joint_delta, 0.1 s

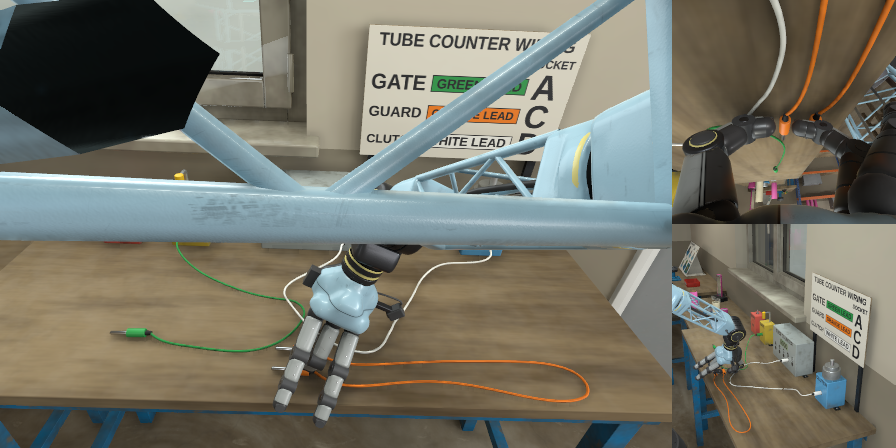R joints 44 93 53 103 -70 53 -172, 554 77 809, -33 28 -90, -78 -61 10, 19, tips 0 -22 158, 30 124 157, 0 20 159, -30 125 157. Torso joints 737. Base. Camera 237 -231 1342, 65 53 -54, 65 -76 4

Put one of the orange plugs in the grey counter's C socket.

R502502499501498497498495t500503500i500500500m500497501r500500500 B500500500
